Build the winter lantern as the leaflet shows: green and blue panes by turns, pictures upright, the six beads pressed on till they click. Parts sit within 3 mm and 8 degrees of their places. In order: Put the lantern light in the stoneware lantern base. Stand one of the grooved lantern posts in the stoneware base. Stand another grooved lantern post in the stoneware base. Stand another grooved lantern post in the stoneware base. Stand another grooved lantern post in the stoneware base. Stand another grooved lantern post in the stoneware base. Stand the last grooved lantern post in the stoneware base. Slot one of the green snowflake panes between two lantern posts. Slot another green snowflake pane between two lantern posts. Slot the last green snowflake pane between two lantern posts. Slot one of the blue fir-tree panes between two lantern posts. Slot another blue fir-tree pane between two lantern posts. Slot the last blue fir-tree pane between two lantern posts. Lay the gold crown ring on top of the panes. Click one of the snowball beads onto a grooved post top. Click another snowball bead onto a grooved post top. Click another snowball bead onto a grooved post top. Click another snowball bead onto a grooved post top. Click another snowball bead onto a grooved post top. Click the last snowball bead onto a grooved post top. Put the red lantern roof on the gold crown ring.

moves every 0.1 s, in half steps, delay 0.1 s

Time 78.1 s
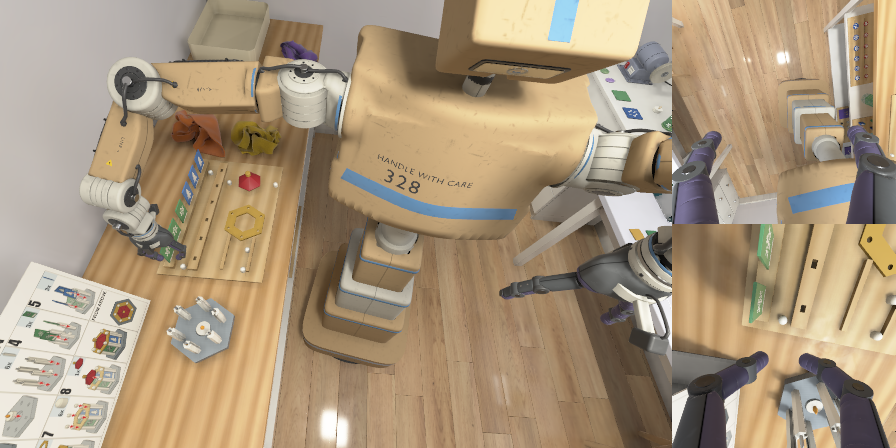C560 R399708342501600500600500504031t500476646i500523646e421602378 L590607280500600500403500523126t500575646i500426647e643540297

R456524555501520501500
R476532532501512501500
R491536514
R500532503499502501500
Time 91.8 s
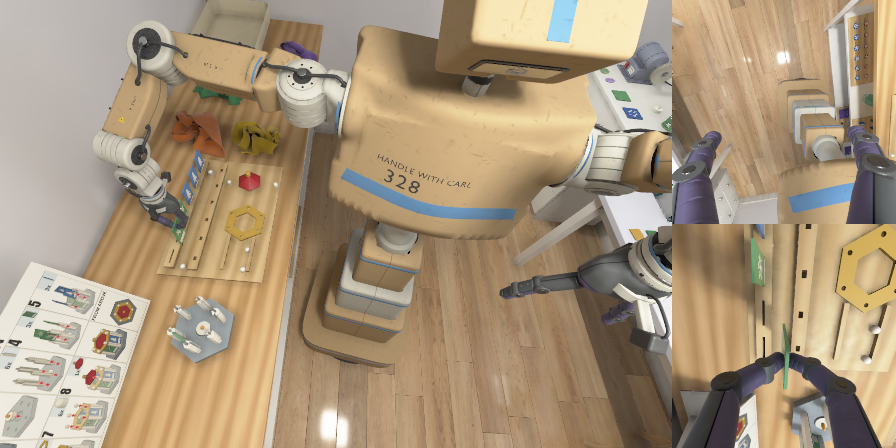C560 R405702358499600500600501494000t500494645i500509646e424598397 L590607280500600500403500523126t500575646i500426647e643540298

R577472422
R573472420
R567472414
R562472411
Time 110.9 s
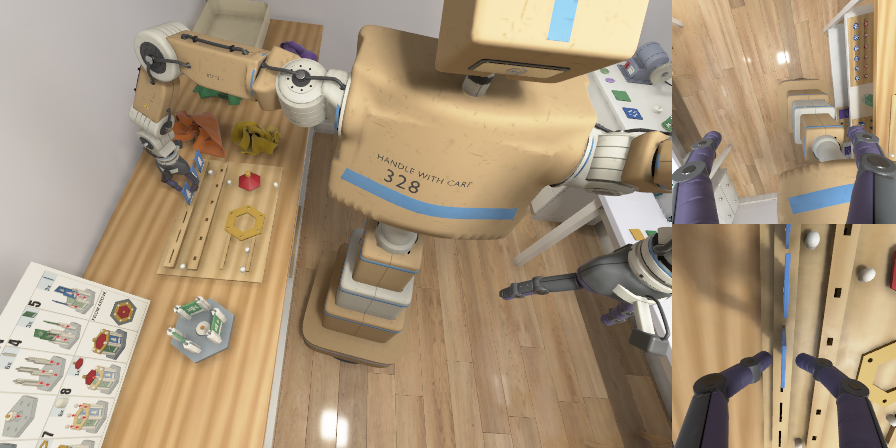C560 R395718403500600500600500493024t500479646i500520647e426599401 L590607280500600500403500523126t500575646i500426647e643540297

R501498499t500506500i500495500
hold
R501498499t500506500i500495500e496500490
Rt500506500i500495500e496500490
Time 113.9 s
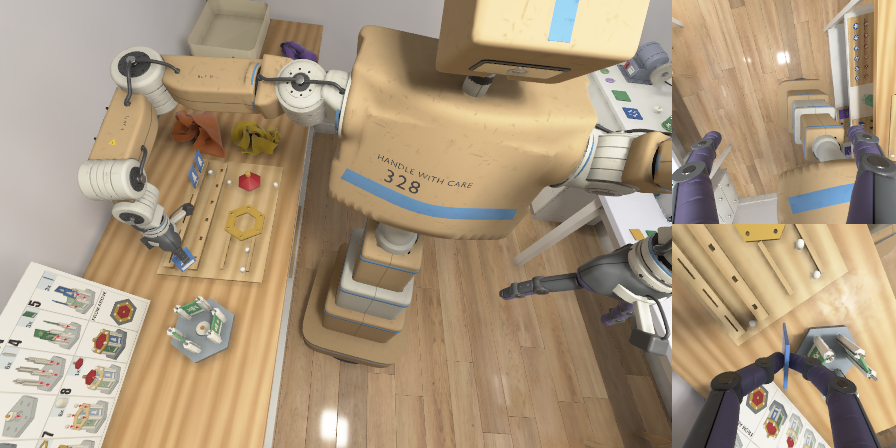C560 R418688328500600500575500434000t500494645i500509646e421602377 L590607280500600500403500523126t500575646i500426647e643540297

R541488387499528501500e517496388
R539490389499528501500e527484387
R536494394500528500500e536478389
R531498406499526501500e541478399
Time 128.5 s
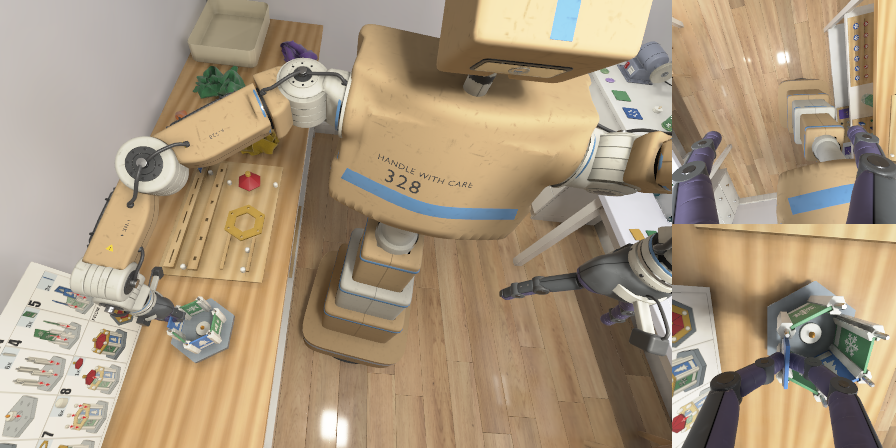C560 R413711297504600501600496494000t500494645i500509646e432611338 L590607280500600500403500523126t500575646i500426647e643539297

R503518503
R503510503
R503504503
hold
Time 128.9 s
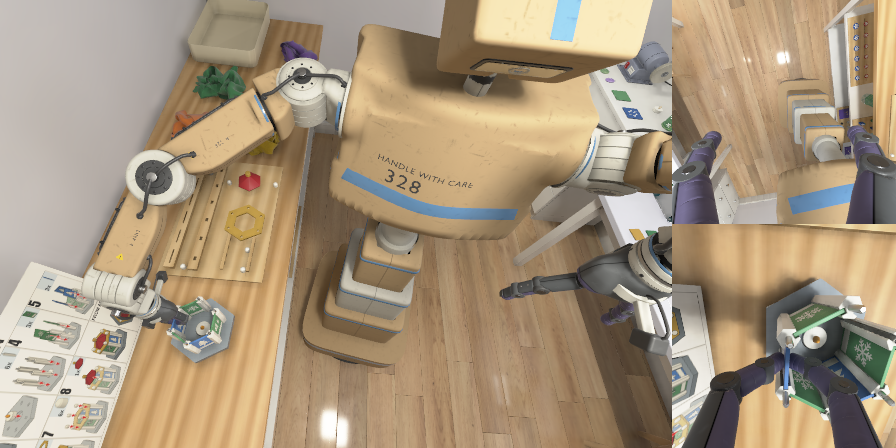C560 R413716297504600501600496494000t500495645i500509645e434615336 L590607280500600500403500523126t500575646i500426647e643539297

R503498503
hold
Rt500511495i500482491
R503496503500500500500t500504499i500493498
Rt500499500i500501500
R503496503t500497500i500503500
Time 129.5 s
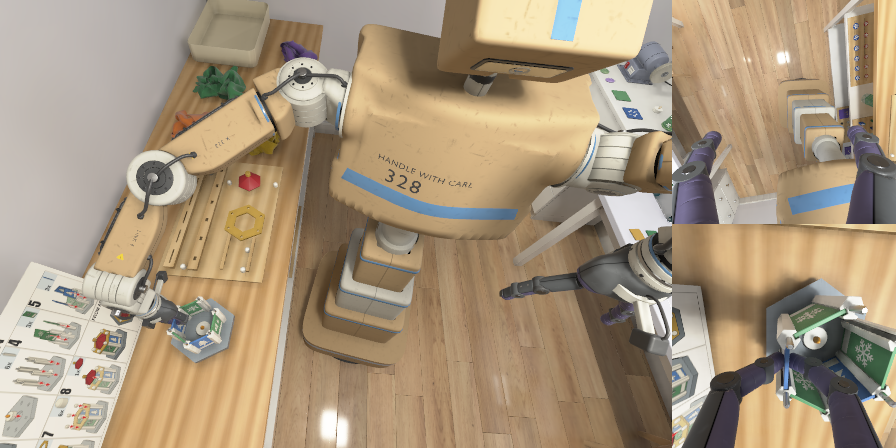C560 R413716297504600500600496494000t500493646i500510646e434615336 L590607280500600500403500523126t500575646i500426647e643539297

Rt500495500i500505500
R503494503t500487500i500511500
R503490503i500509500
R504472504i500505500
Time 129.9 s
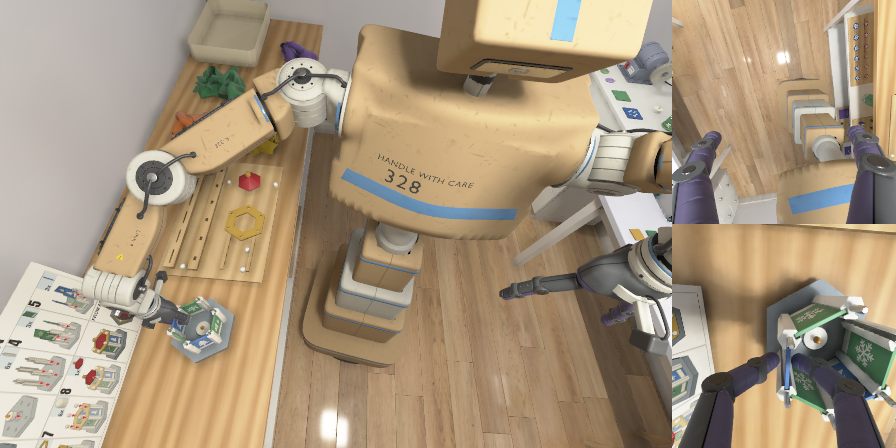C560 R413716297504600501600496494016t500484646i500517646e434615336 L590607280500600500403500523126t500575646i500426647e643539297

R506454509
R508450531t500499501i500500501
R511456560
R515468589e458468589
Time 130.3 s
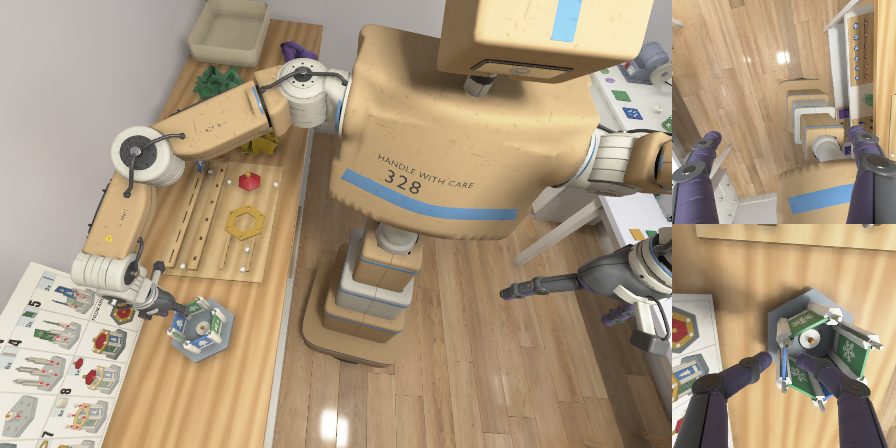C560 R414706303503600500600497494025t500479646i500520647e427607347 L590607280500600500403500523126t500575646i500426647e643539297

R516480613
R516490622
R514494626
R512498626500500500500
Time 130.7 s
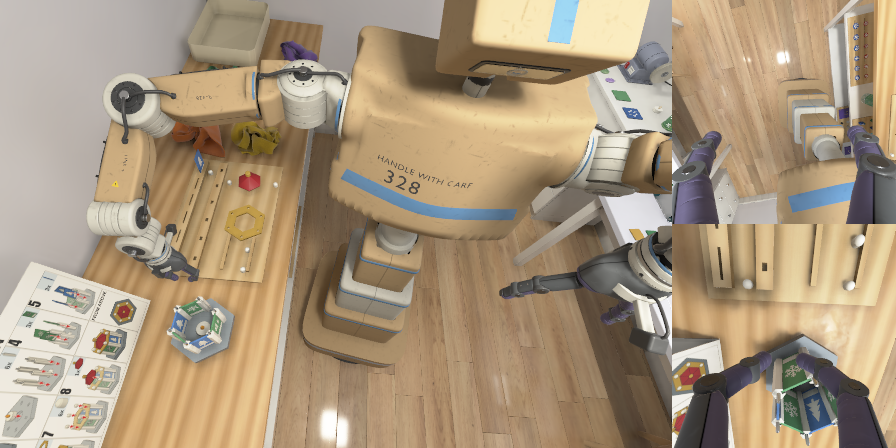C560 R417704329503600500600497494025t500479646i500520647e421603373 L590607280500600500403500523126t500575646i500426647e643540298

R507498622
R503498623
R499498624501500501500
R495498623e527480591
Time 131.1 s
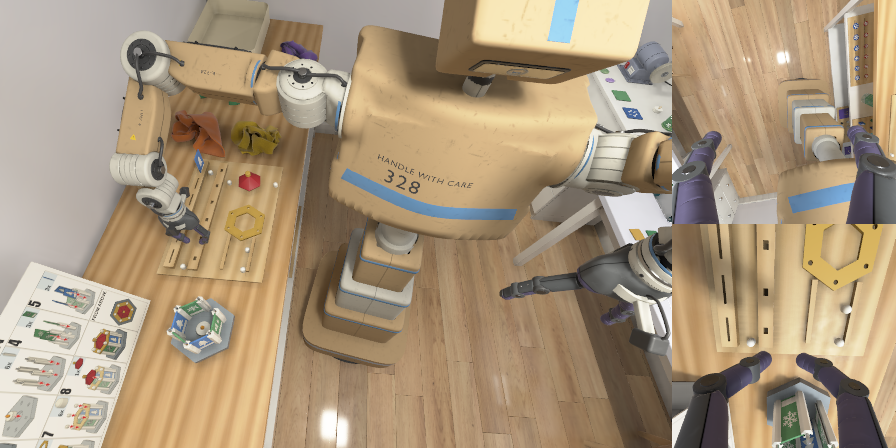C560 R417704356502600500600498494025t500479646i500520647e424598396 L590607280500600500403500523126t500575646i500426647e643540297

R492500626e534482589
R488500622
R483498620
R478498623500502503500
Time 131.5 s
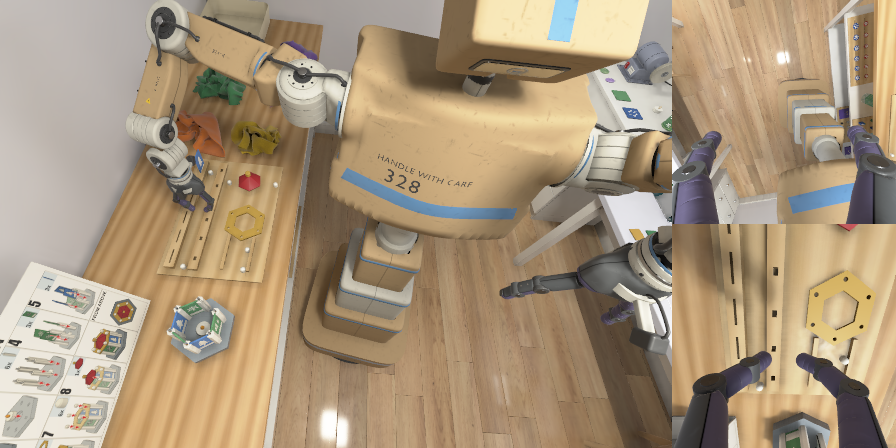C560 R414705383502600500600498494025t500479646i500520647e432593413 L590607280500600500403500523126t500575646i500426647e643540297

R475498620e534484546
R473498621e531494540
R471498619
R469498611500500503500
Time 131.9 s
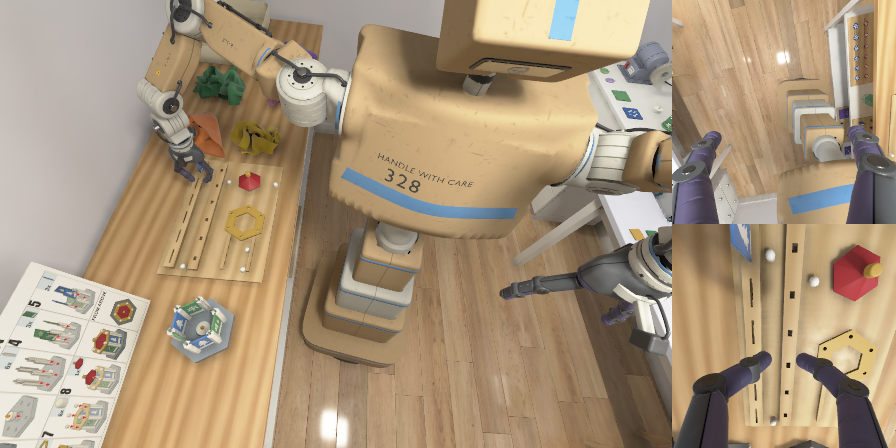C560 R408705410501600500600499493025t500479646i500520647e439591422 L590607280500600500403500523126t500575646i500426647e643539297

R471498602
R478498575
R485498554
R493496527
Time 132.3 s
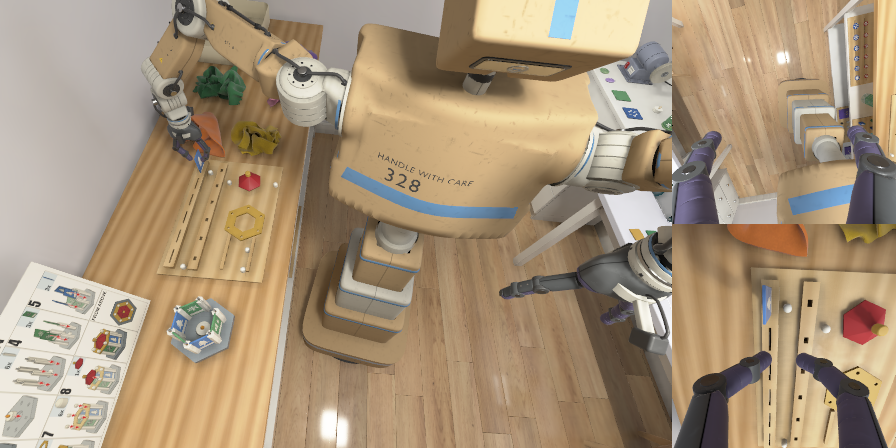C560 R402705426501600499600499494025t500479646i500520647e440592423 L590607280500600500403500523126t500575646i500426647e643539297

R500496506
hold
hold
hold
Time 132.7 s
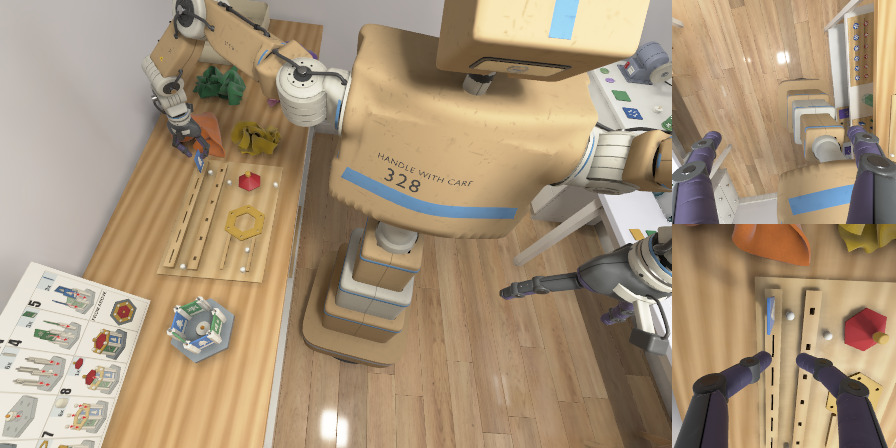C560 R402705428500600500600500493025t500479646i500520647e440592423 L590607280500600500403500523126t500575646i500426647e643539297

hold
R503498500
hold
R503498500
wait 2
B499499500
B494495500
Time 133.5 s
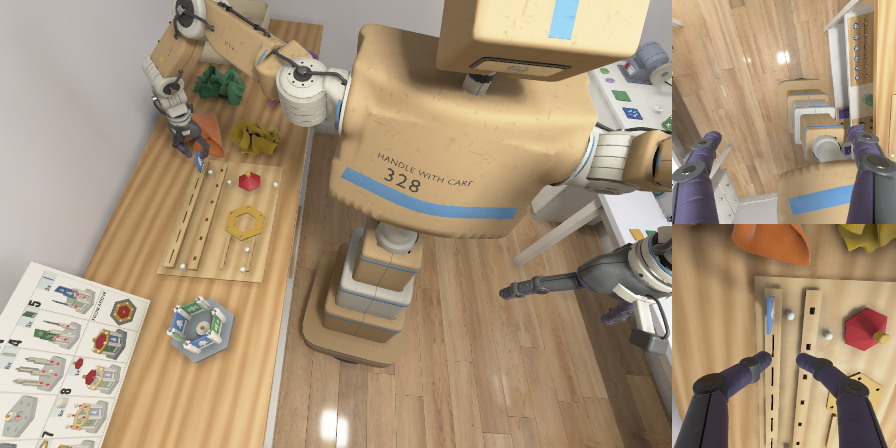C560 R402705428500600500600500493025t500479646i500520647e439592423 L590607280500600500403500523126t500575646i500426647e642539297

R501498501 B486489499
B481485498
B481486498
B487490499
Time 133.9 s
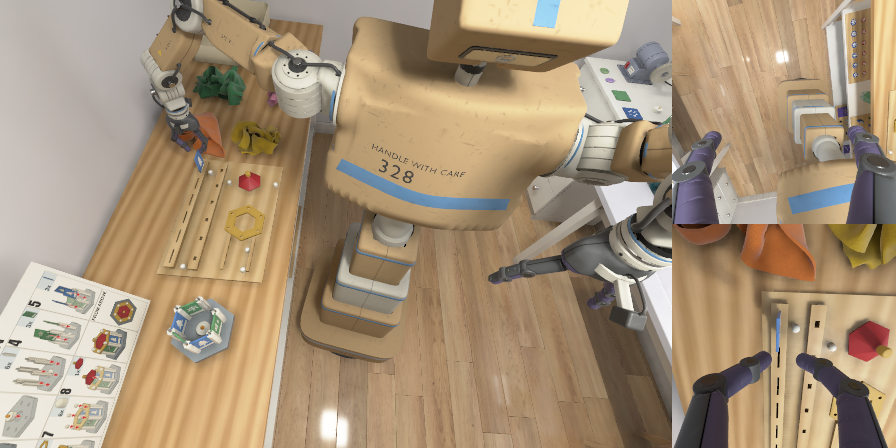C560 R399706436500600500600500493025t500479646i500520647e437593429 L587607288500600500403500524126t500575646i500426647e640539303

hold
hold
hold
hold
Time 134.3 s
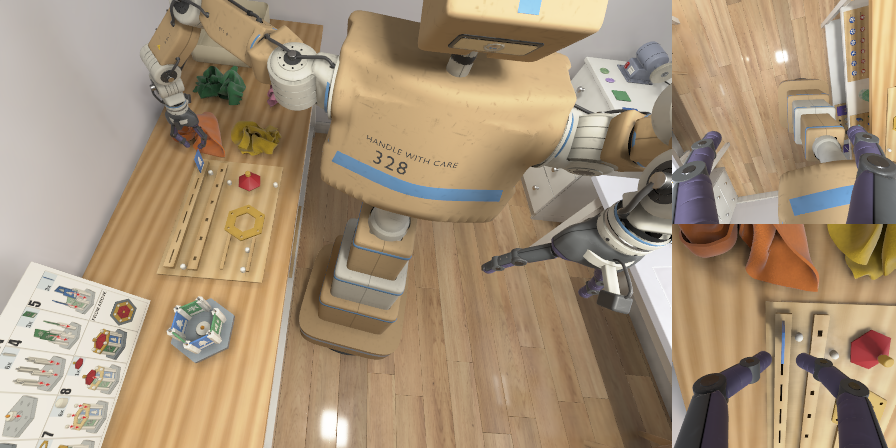C560 R398705438500600500600500493025t500479646i500520647e436592434 L586607290500600500403500524126t500575646i500426647e638540306

hold
hold
hold
hold
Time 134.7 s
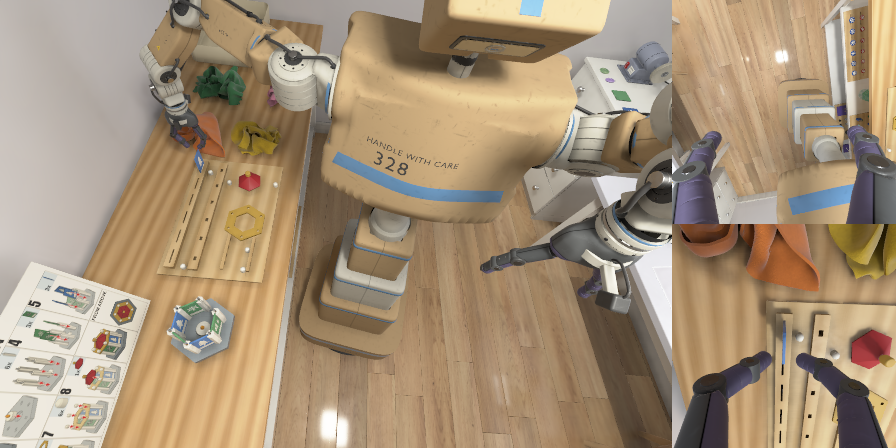C560 R397706439500600500600500493025t500479646i500520647e435593433 L585607290500600500403500524126t500575646i500426647e638539307

hold
hold
R501510499
R500526494
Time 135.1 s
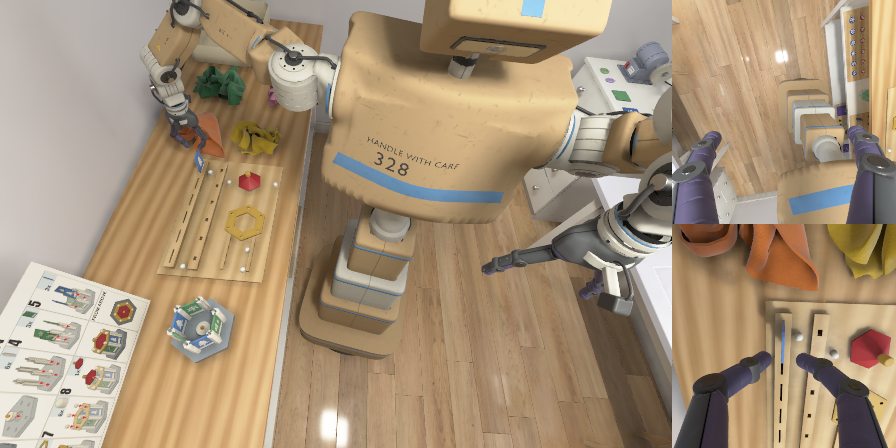C560 R398706438500600500600500493025t500479646i500520647e435592433 L586607290500600500403500524126t500575646i500426647e638539306

R500538494
R500542500e507554501
R501538501e517564511
R504530501e515558507
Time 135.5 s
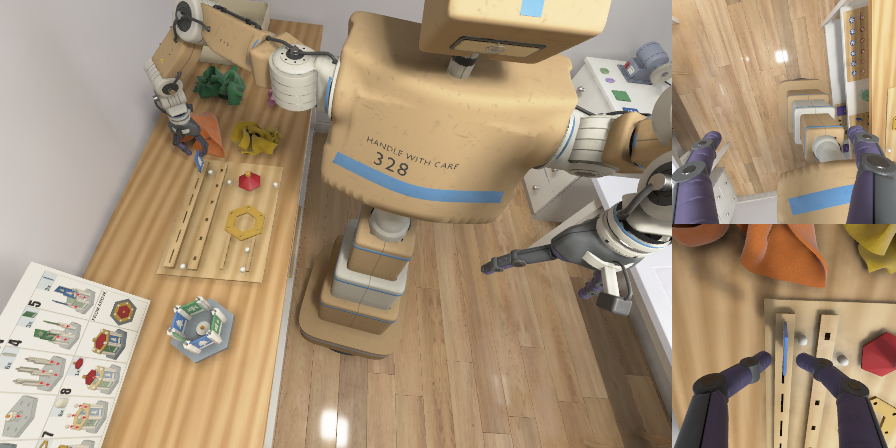C560 R397715437500600500600500493025t500479646i500520647e435601433 L585607290500600500403500524126t500575646i500426647e638539306

R504514501e507532501
Re503512500
hold
hold
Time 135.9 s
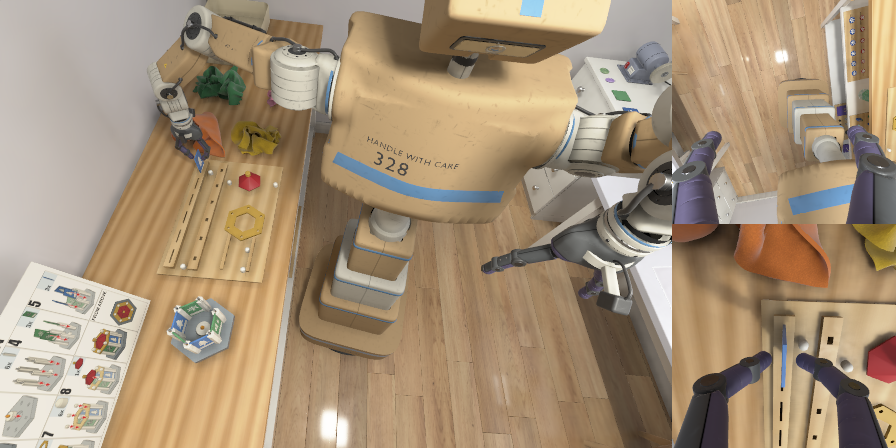C560 R397718437500600500600500493025t500479646i500520647e437609434 L585607290500600500403500524126t500575646i500426647e638539307

Rt500506500i500494500
hold
Rt500506500i500494500
Rt500506500i500494500
Rt500506500i500494500
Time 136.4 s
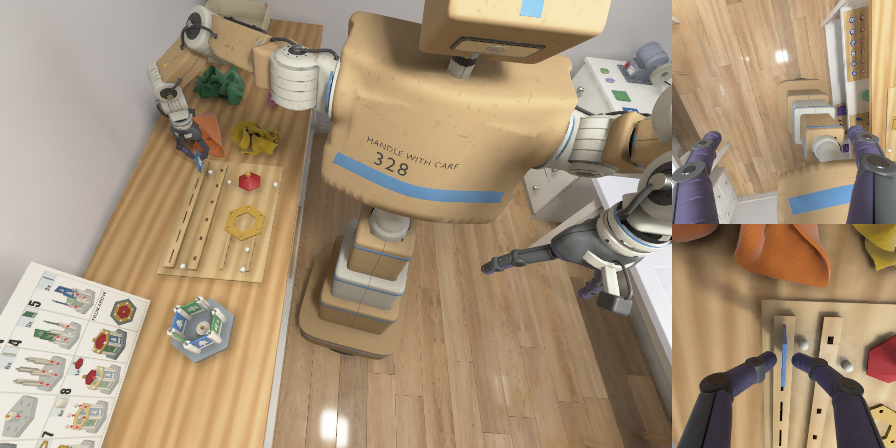C560 R397718437500600500600500493012t500486646i500514647e437609434 L585607290500600500403500524126t500575646i500426647e638539307

Rt500506500i500494500
Rt500506500i500494500
Rt500503499i500496499
Rt500506497i500489495
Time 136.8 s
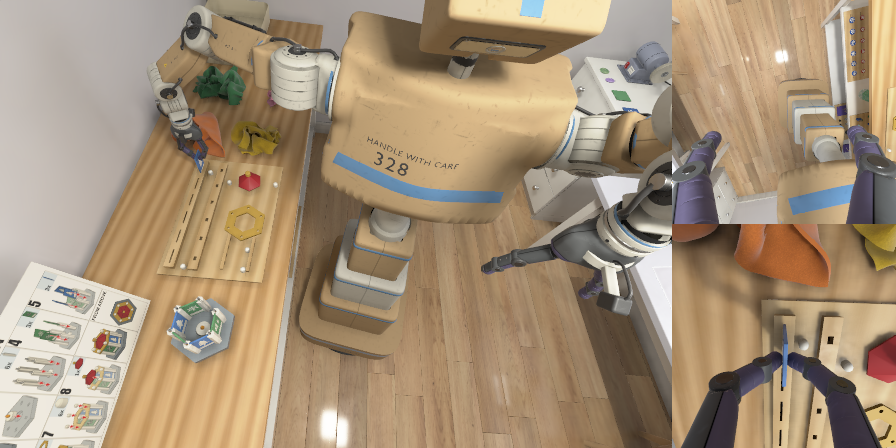C560 R397718437500600500600500493001t500492647i500510648e437609434 L585607290500600500403500524126t500575646i500426647e638539307

Rt500512493i500480489
R503494500t500517490i500475485
R503476500
R503456500500498500500i500475486
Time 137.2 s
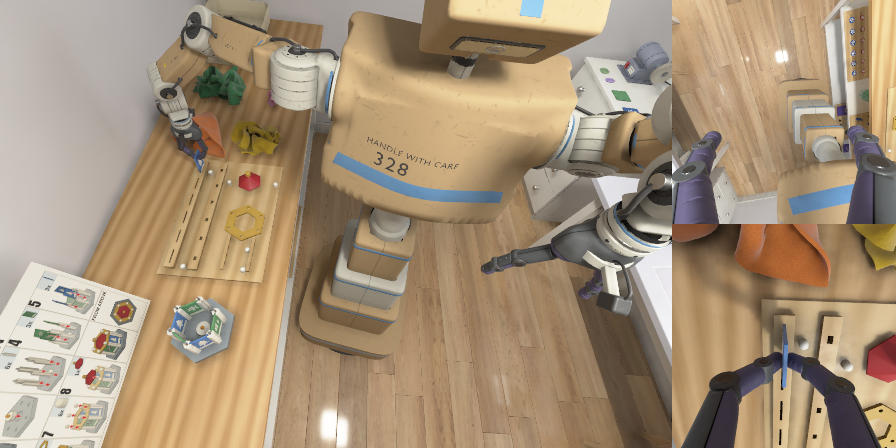C560 R397717437500600500600500493000t500493645i500508646e437608434 L585607290500600500403500524126t500575646i500426647e638539307

R507440487500496500500t500516492e514458517
R512428469500492500500
R520434438500486500500
R529448410499480499500
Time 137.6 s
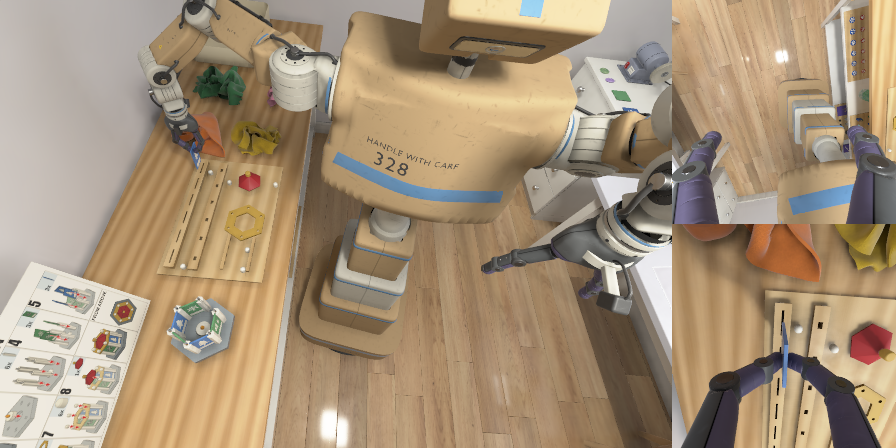C560 R399703430500600501600500500000t500493645i500507646e440596438 L586607290500600500403500524126t500575646i500426647e638540307

R532462393499476499500
R532472387499474499500e482494481
R532480387499474499500e473504473
R534482389499474499500e466502466
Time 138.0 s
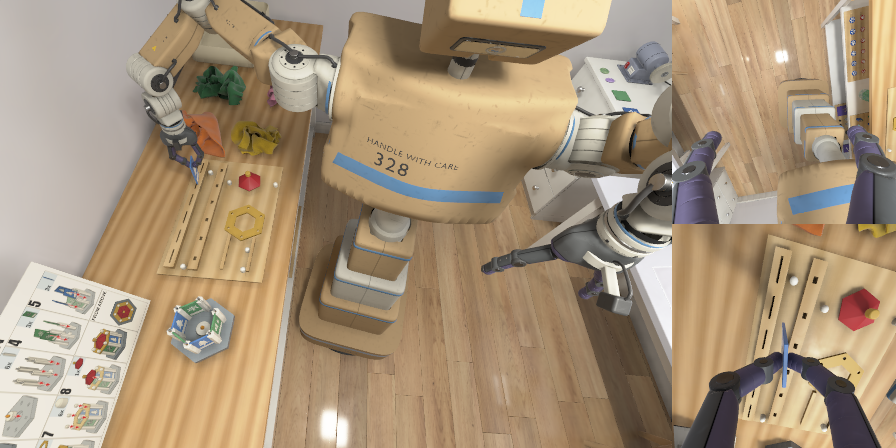C560 R406697405500600501598500519000t500493645i500507646e437593435 L585607290500600500403500524126t500575646i500426647e638539307

R535484387499472499500e459506453
R535484387499474499500e457514444
R534484386500474500500
R534484386500474500500
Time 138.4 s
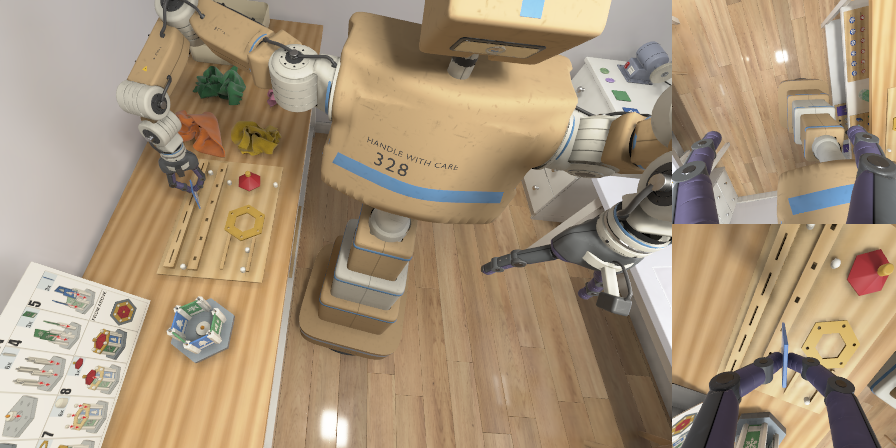C560 R412694383500600500593500536000t500493645i500507646e430594427 L585607290500600500403500524126t500575646i500426647e638540307

R535484387499474499500
R534482386499474499500
R534484389500474500500
R535484387500472500500
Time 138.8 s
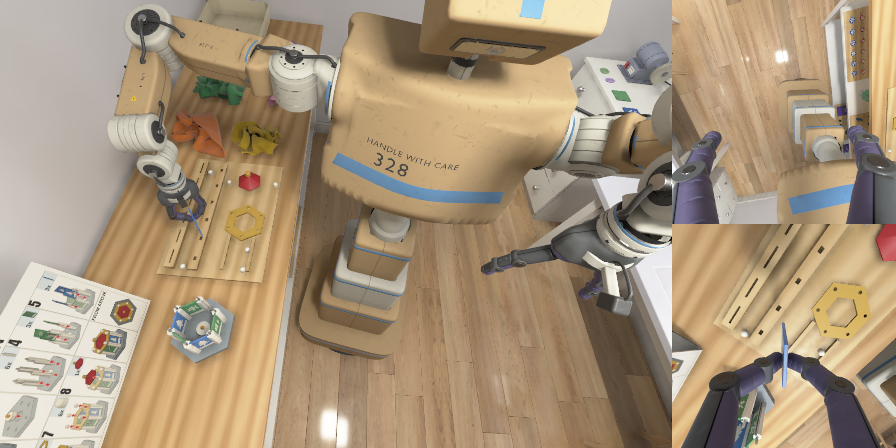C560 R420691354500600501583500556000t500493645i500507646e418598402 L585607290500600500403500524126t500575646i500426647e638539307

R534484389499474499500
R534482386499474499500e493502384
R532484390499474501500e503496385
R534486389499474501500e512496381
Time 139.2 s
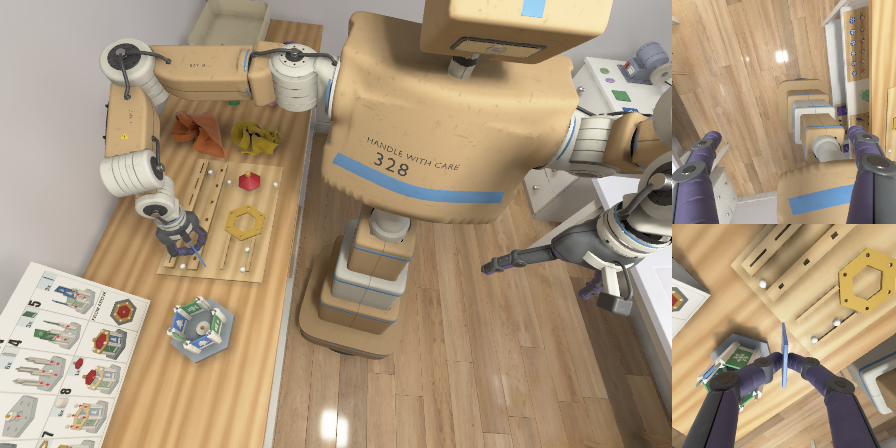C560 R425688332501600500572499570000t500493645i500507646e416599384 L585607290500600500403500524126t500575646i500426647e638539306

R534490394499474501500e521490387
R531494406497478500500e525484400
R522500431499484501500e526486424
R513506459499490501500e519498454
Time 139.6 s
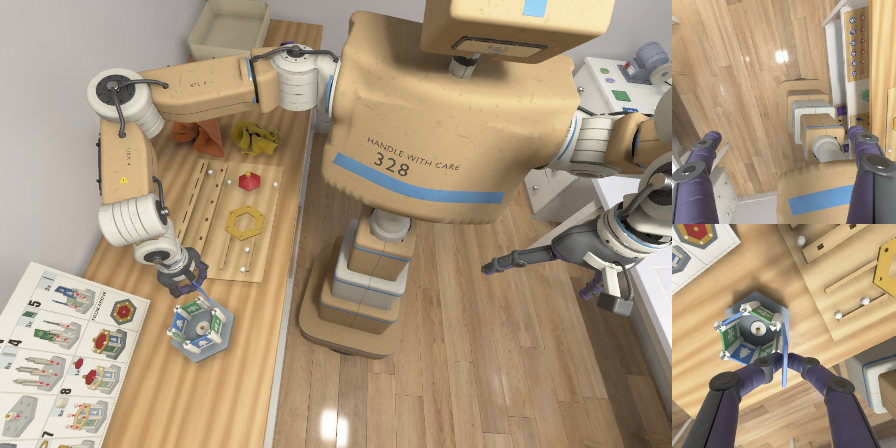C560 R432687309500600501557499582000t500493645i500507646e422596356 L585607290500600500403500524126t500575646i500426647e638539306

R507506482e510500476
R503500497499498501500e504500490
hold
hold
